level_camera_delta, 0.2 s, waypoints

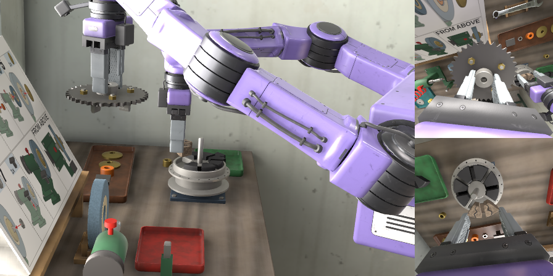R -38 466 1427, -1 100 0, 0 0 -100, 66. L -168 303 1249, 0 100 0, 43 0 90, 38. Camera 585, 2 30 95, 100 -6 0

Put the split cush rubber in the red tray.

R500491437498500505489 L501496499500500500489
